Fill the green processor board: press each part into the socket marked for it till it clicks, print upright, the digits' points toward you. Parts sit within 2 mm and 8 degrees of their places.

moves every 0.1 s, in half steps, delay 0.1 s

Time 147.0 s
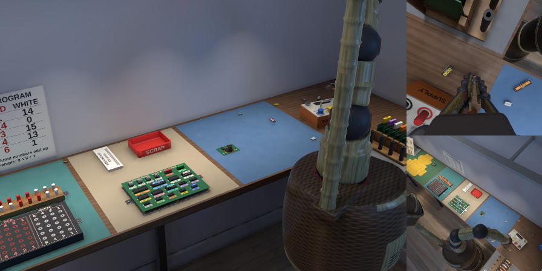C530 R646742687500600500446500416006e628590625

R403434443500480500500
R388458436499478502500
R384480433499478502500
R386490434499478502500
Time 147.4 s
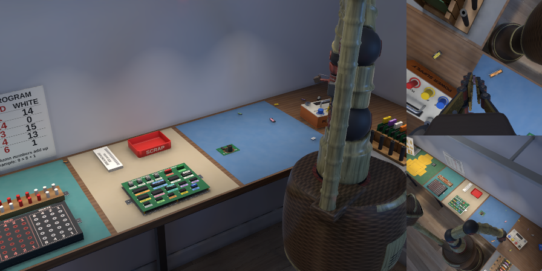C530 R629729677501600501457501410006e617580611

R384496433498476503500
R381498431498474503500
R380498429499474502500
R377498430500472503500
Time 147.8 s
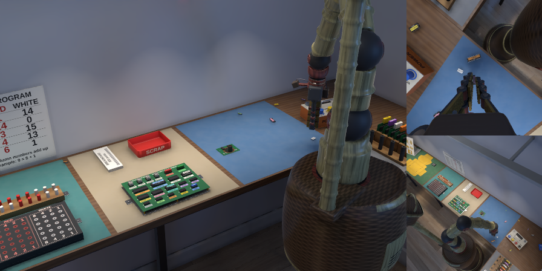C530 R605728665501600500472500404006e608576602

R377498430499472504500
R378498431498470503500
R383498432498472503500
R384498433498472503500
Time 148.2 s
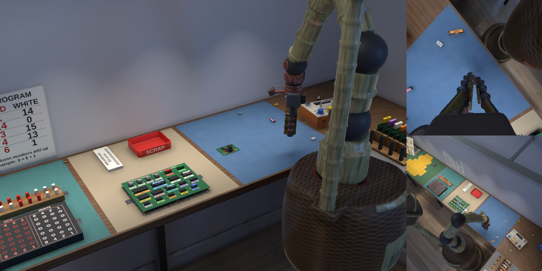C530 R581728651501600501491501400006e600574594

R383500432499472504500
R381500431498470503500
R380498429498470503500
R378498431498472503500
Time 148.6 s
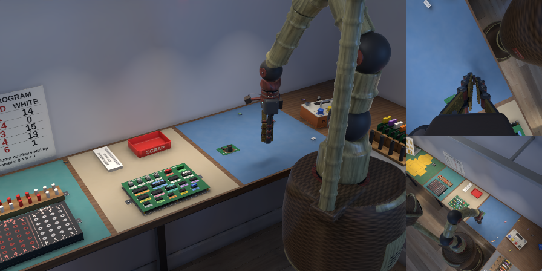C530 R557728638501600501511501401006e592574589

R378498431499474504500
R380498432498474503500
R380498432498474503500
R380498432498474503500
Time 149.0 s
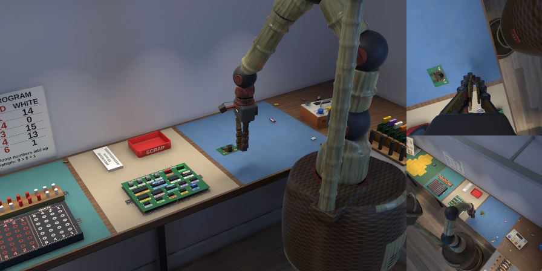C530 R533728625501600501529501404006e582575586

R382498434498478503500
R386500434498480503500
R391504438498482503500
R398512442499484502500
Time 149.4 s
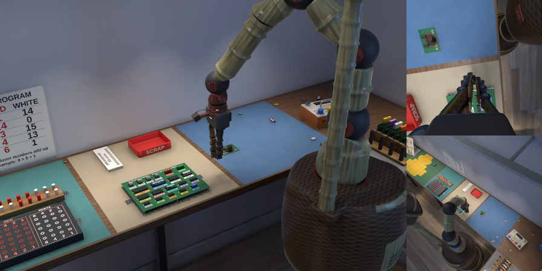C530 R509729612501600501544500410006e569578583

R415526453499488502500
R435538463499492502500
R463542478
R485536490
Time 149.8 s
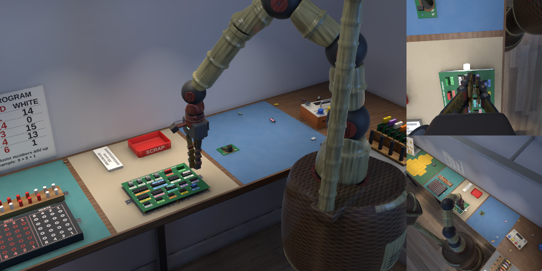C530 R491733602501600501552500414006e556584581

R498524499
R502512501
hold
hold
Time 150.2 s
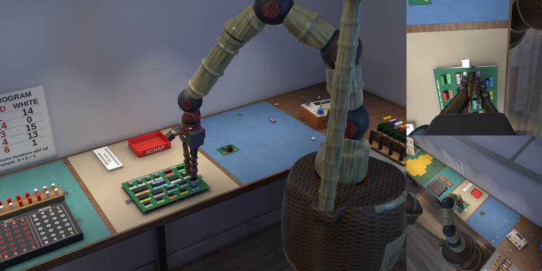C530 R489739601500600500552500415006e552588582

hold
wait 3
R504496501
R506496502
hold
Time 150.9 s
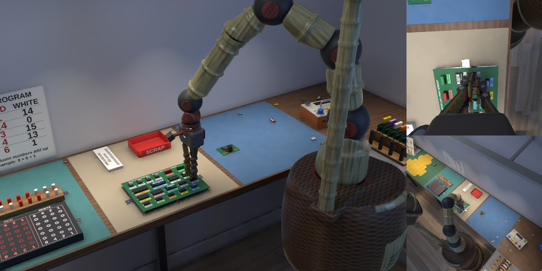C530 R489740601500600500552500415006e552588582

hold
hold
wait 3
R503504500
R503510500
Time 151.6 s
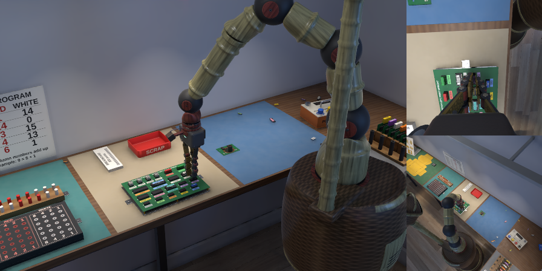C530 R489739601500600500552500415006e552588582

R503512500
R503508500
R503506500
R503506500
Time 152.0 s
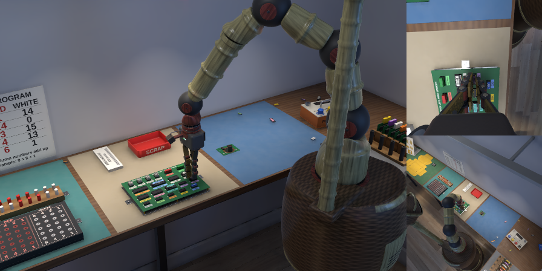C530 R489742601500600500552500415006e550589583

R503506500
R503510500
R503516500
R503520500
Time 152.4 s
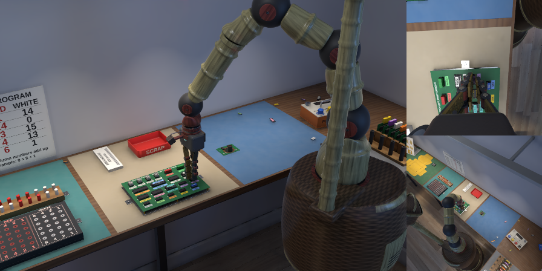C530 R489743601500600500552500415006e550590583

R503526500
R503528500
R503520500
R503510500
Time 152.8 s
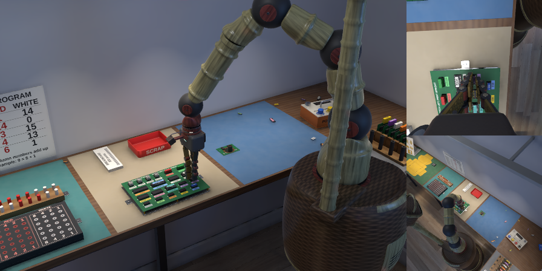C530 R489743601500600500552500415006e549591583

R503504500
R503496500
R503494500
R503492500
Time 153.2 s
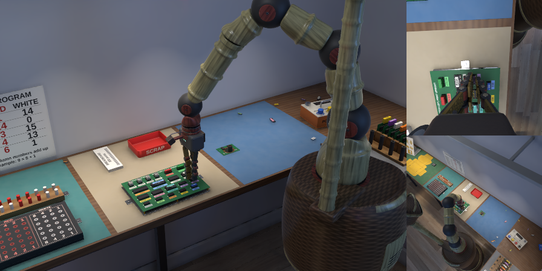C530 R489743601501600500552500415006e549590583

hold
hold
R503494500
R504496501500500500510
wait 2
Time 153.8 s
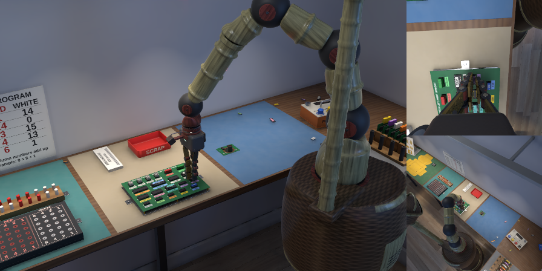C530 R489743601500600500552500415006e550590583

hold
hold
R503498500
R503494500
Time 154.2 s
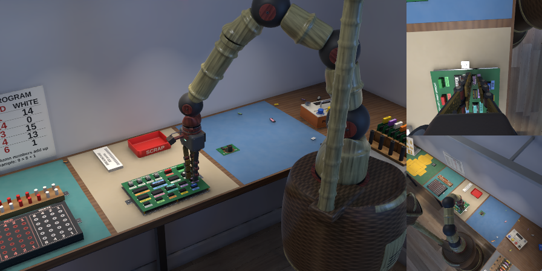C530 R490743602501600500552500415017e550590583

R506468502500498500500
R516438505500494503510
R548426520500490503500
R585438537500484500500
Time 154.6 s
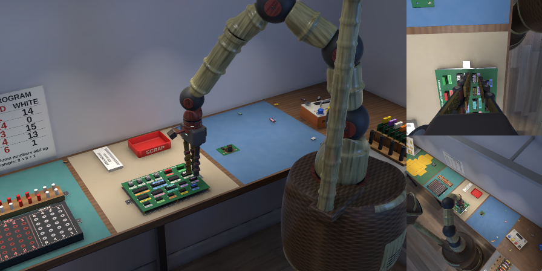C530 R491736602499600500554501416023e554586582

R608462551498480499500
R614480556498478499500
R619494556501476498500
R620496558501474498500
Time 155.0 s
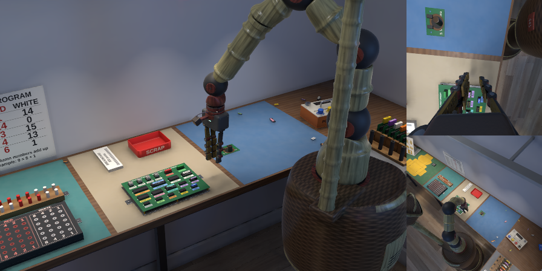C530 R512729612499600499565500424027e570578583

R623498555501472498500
R622498556501472498500
R622500556502470497500
R619498556502470497500
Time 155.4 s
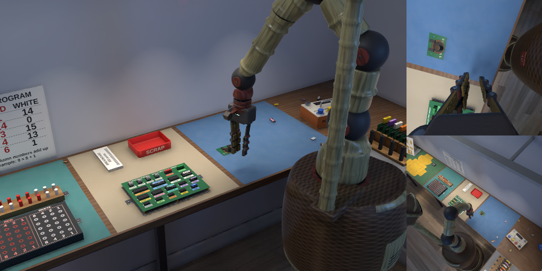C530 R536729623499600500578501438027e583575585

R620498555501470498500
R620498555500470497500
R620500555501470496500
R619500556502470497500
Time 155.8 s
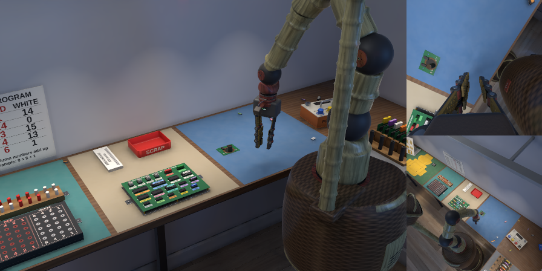C530 R559729633499600499590501455027e593573586

R619500556502470497500
R620498555502470497500
R620498555502472497500
R620498555501474498500
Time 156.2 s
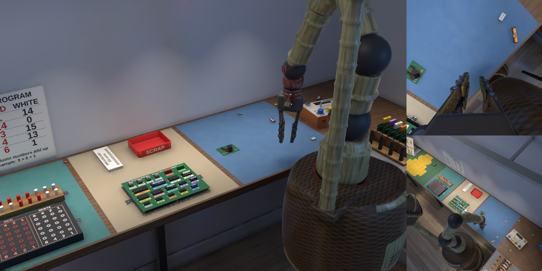C530 R582729644499600500597501475027e601573589

R620500555501474496500
R620504555501476496500
R612512552501478496500
R603522547501482496500
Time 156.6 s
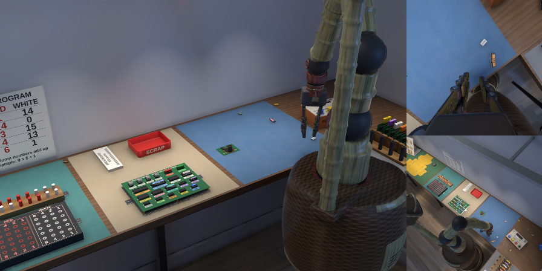C530 R606729655498600499600502491027e608574595

R581534537501488496500
R558544526502492497500
R531544512
R515538504
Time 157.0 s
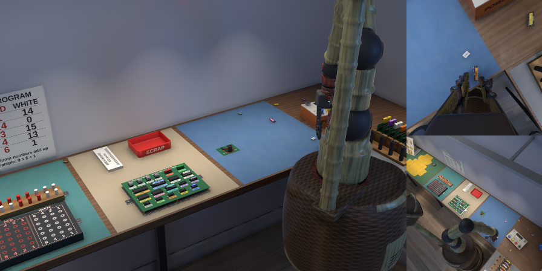C530 R621737662499600499600501499027e614578606

R504526498
R501514498
hold
R501500498500500500500
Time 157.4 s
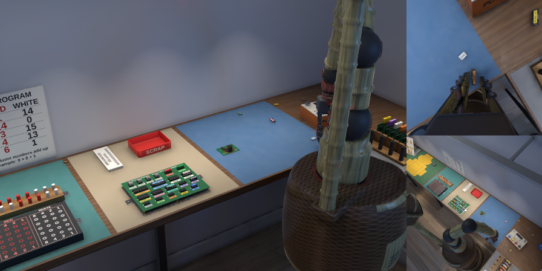C530 R621742662500600500600500500027e615582611

hold
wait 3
R500496497
R498496496
R497496495
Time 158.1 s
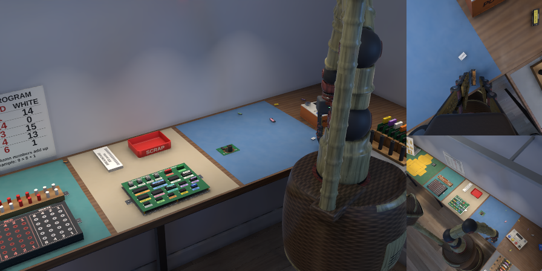C530 R622742662500600500600500500027e615582611

hold
hold
hold
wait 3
R500508497500502500500
